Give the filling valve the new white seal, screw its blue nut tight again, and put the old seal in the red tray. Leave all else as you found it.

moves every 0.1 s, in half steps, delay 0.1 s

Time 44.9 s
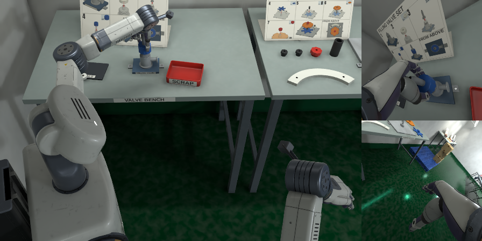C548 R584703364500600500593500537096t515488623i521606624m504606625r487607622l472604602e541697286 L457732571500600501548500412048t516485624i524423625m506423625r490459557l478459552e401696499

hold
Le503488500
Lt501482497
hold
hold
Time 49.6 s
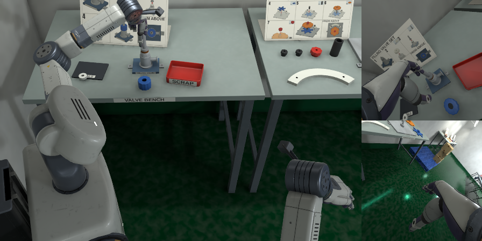C548 R584703364500600500593500537096t515488623i521606624m504606625r487607622l472604602e541697286 L457711558500600499494499400065t515493624i524414625m506413625r491460565l479461559e387693495

L500494571502514499500
L499518544503508500500
L498520520
hold
hold
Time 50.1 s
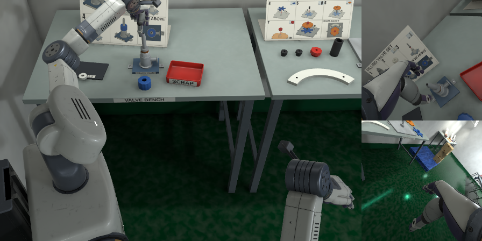C548 R584703364500600500593500537096t515488623i521606624m504606625r487607622l472604602e541697286 L457711571500600500485500401065t515493624i524414625m506413625r491460566l479461559e394694497

hold
hold
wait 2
L502524499t500488500i500512500m500512500
L502550499
L500562500t500489500i500511500m500512500
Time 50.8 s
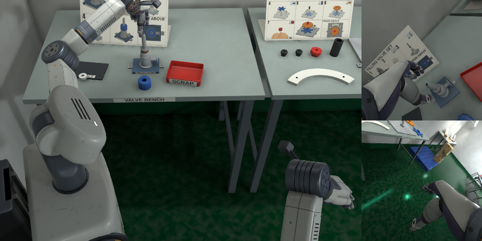C548 R584703364500600500593500537096t515488623i521606624m504606625r487607622l472604602e541697286 L457714570500600500485500401054t515488625i524420626m506419626r491460566l479461559e392694497

L500560500t500490500i500507500m500511500
L500554500t500491500i500505500m500505500
L502546499t500497500i500506500m500505500
L500526500t500497500
Lt500496499i500504499m500505499
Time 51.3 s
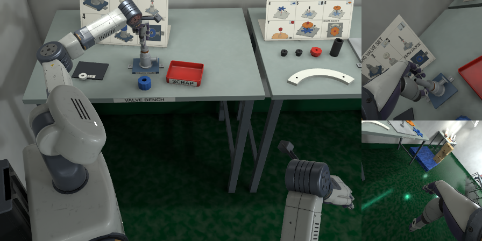C548 R584703364500600500593500537096t515488623i521606624m504606625r487607622l472604602e541697286 L457728570500600500485500401029t515476625i524431626m506431626r491460566l479461559e388694495

L500500500t500500499i500501500m500501500
Lt500499500
Lt500496500i500505500m500505500
L500500500t500490501i500506500
Lt500490500
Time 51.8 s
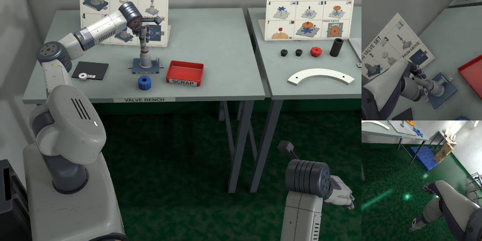C548 R584703364500600500593500537096t515488623i521606624m504606625r487607622l472604602e541697286 L457729570500600500485500401021t515472624i524436625m506436625r491460566l479461559e388694495

Lt500496500i500505500m500505500
Li500501499m500502499
Lt501493498i499503499m500505498r500500499l500500499
Lt501486495i499505498m500506497r500500497l500500497
Lt501484494i499506498m500507497l501500497
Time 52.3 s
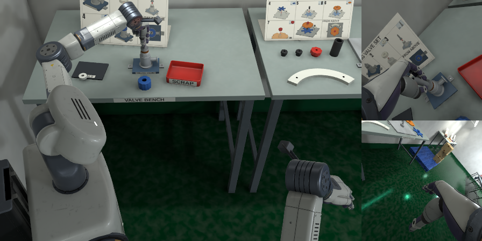C548 R584703364500600500593500537096t515488623i521606624m504606625r487607622l472604602e541697286 L457729570500600500485500401012t515466625i524440625m506439625r491460565l479461559e388694495

L500498500i499507498m499508497r500500497
L500490500t500491498i499505499m499506498r500500497l501499497
L500480500
L497468500r499500497
L489464499498498501500t500490497r499500497l500500498
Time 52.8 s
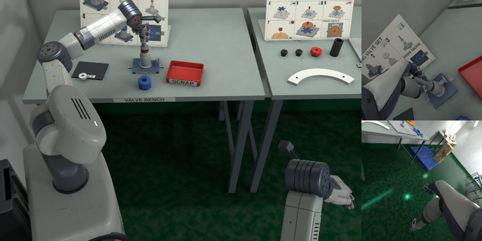C548 R584703364500600500593500537096t515488623i521606624m504606625r487607622l472604602e541697286 L457725570500600500485500401010t515466625i524441625m506439625r491460560l479460554e389694496

L458482498500494500500t501488496i499505498m500506497l500500498
L428512499500490500500t501487495m500507497r500499498e445492479
L408540499500488500500t501485495i499506498m500508497l500499499e432492469
L411556497499486498500t501486495l500499499
L415566496500484500500m500508496r500499499
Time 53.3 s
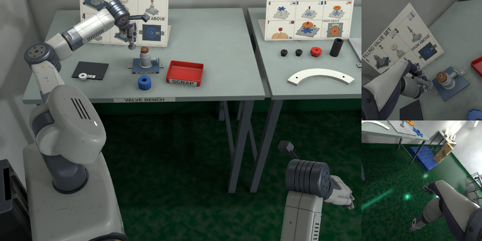C548 R584703364500600500593500537096t515488623i521606624m504606625r487607622l472604602e541697286 L442728570500600500493500400010t515465624i524441625m506439625r490459557l479460552e380692492

L423570497500484500500r500499499l500499499
L435574498500486500500
L450576498500490500500
L472562500500494500500r499498499
L492542499
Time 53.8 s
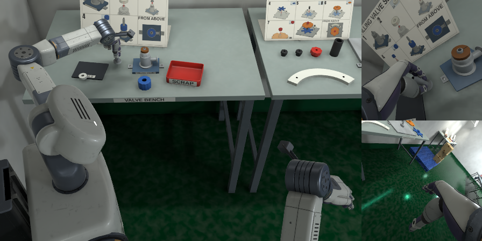C548 R584703364500600500593500537096t515488623i521606624m504606625r487607622l472604602e541697286 L425747569500600500504500400010t515465624i524441625m506440625r490458556l478458551e369689485

L500528500
L502522499
hold
L500502500
hold
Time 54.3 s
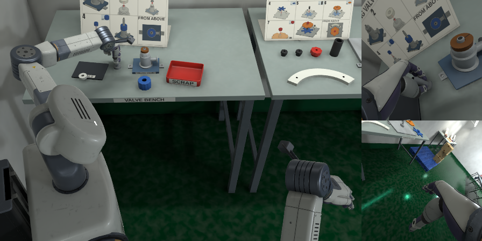C548 R584703364500600500593500537096t515488623i521606624m504606625r487607622l472604602e541697286 L425753569500600500505500400010t515465624i524441625m506440625r490457556l478458551e369689485

hold
Lt500493498i499503499m500504499
L500500500500502500500t501500500i500500501m500501500
L500500500500504500500t500502500i500498500m500498500
L500500500500504500500t500504500i500496500m500496500
L500500500500504500500t500510499i500489499m500489499r500501502l500501501
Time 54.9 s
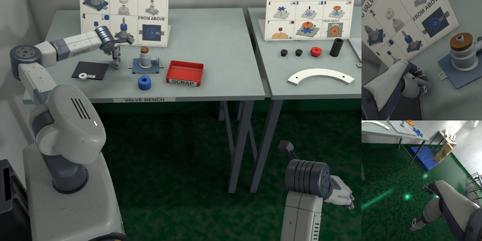C548 R584703364500600500593500537096t515488623i521606624m504606625r487607622l472604602e541697286 L425753569500600500503500400014t516468624i524439625m506437625r490457556l478458551e369689485

L500494500500504500500t500518500i500482500m500482500r501504503l501503503
L500472500t500515500m500487500r500501505l501502505e496506498
L500442500500502500500i500492500r500501503l501501503
L502416499500504500500r500499505l500500502
L507406499500508500500l500500502
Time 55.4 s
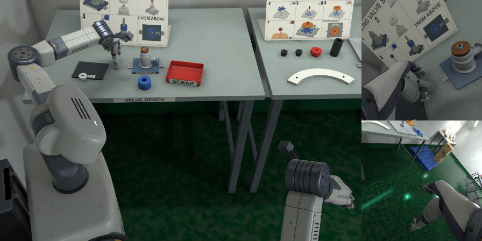C548 R584703364500600500593500537096t515488623i521606624m504606625r487607622l472604602e541697286 L425742569500600500500500400048t515485624i524422625m506422625r490459561l479461555e368689484

L534412501500510500500r500499503
L564426503498510501500r500500502
L588444505498512501500l500500502
L597462503500512500500
L599476503500510500500r500501501
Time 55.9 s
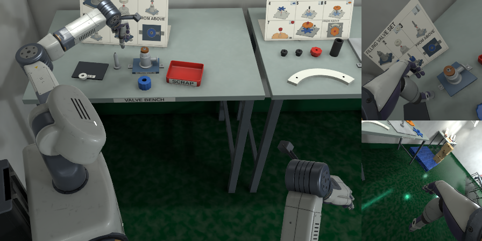C548 R584703364500600500593500537096t515488623i521606624m504606625r487607622l472604602e541697286 L439725570500600500491500400048t515485624i524422625m506422625r490459565l478461558e374690488

L597490503500510500500l501500501
L574512503r500501501
L542528502500504500500
L516522500
L503508500
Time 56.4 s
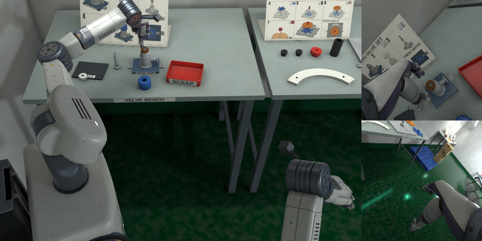C548 R584703364500600500593500537096t515488623i521606624m504606625r487607622l472604602e541697286 L457727571500600499485499401048t515485624i524422625m506422625r490460566l479461559e389694496

L500500500
hold
hold
hold
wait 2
L500520500t500499500
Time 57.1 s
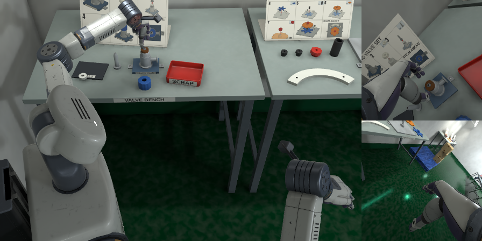C548 R584703364500600500593500537096t515488623i521606624m504606625r487607622l472604602e541697286 L457727571500600499485499401048t515485624i524422625m506422625r490460566l479461559e389694496

L499542498503500500500t500494500i499502500m500503500r500500499
L499550498t500499500i499500500m501500500r500499500
L498542501500500500500t500494500i500503500m500503500r500500499
L500524500t499501500i500501500m500501500r500500501
Lm500501500
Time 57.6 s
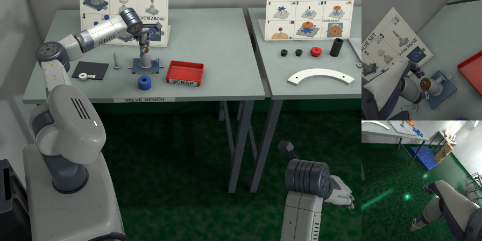C548 R584703364500600500593500537096t515488623i521606624m504606625r487607622l472604602e541697286 L457737571500600500485500401042t515481624i523424625m506424625r490460566l479461559e387693495

L502500499
Lt500501500
Lt500494500i500505500m500506500
Lt500498500i500501500m500501500
Lt501493499i500503500m500503499r500500498l500500499
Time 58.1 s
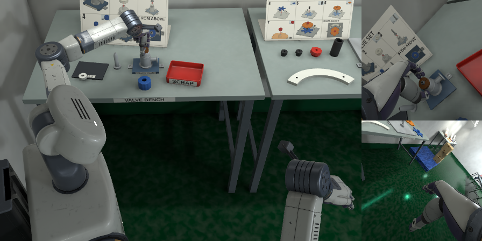C548 R584703364500600500593500537096t515488623i521606624m504606625r487607622l472604602e541697286 L457737570500600500485500401039t515480624i523426625m507427625r490460566l479461559e387693495

L500500500t500496500i500504500m500505500r500500499l500500501
Lm500504500
Lt500498500i500504500m500504500r500500501l500500501
Lt500497500i500504500m500501500
Lt500499500i500501500
Lt500494499i500502499m500503499r500500498l500500498
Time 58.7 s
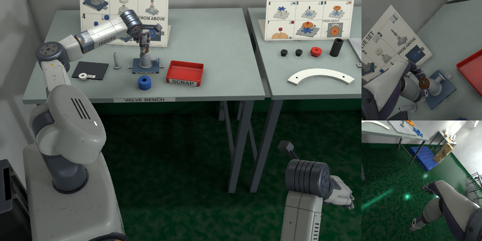C548 R584703364500600500593500537096t515488623i521606624m504606625r487607622l472604602e541697286 L457737570500600500485500401030t515476624i523431625m507431625r490460566l479461560e387693495

Lt501490498i500504499m500505499r500500497l501500497
L500498500
L500488500t501490498i499505499m500506499r500500497l501499497
L502474499t501489498i499506499m499506498r500500497
L506458498500504500500m499506498l500500498
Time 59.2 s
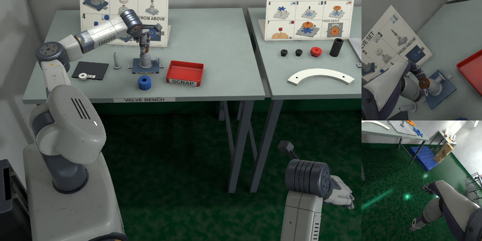C548 R584703364500600500593500537096t515488623i521606624m504606625r487607622l472604602e541697286 L457735570500600500485500401027t515474624i524432625m507432625r490460562l479460556e387693495

L515452493500510500500t501488497i499506499r500500497l500500498
L546464481500520500500m500506498l500500498
L573484470500530500500i499507498r500499497l500499498
L585506466500536500500t501488497l500499498
L578518469500538500500m500507498l500499498
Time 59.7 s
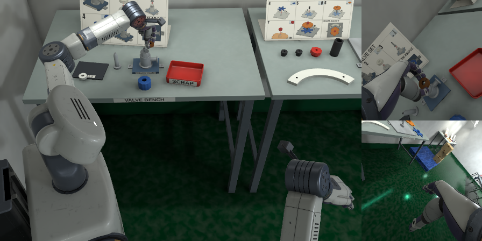C548 R584703364500600500593500537096t515488623i521606624m504606625r487607622l472604602e541697286 L468727566500600500468500405027t515474624i523432625m506432625r491460558l479460553e393695497

L572522471500538500500t501487497r499499498
L567522472500538500500t501486497l500499499
L567524472500538500500t501485496i500507498r499499499l500499499
L569528471499538498500r500498499
L569536471499538498500i499508498e532508508
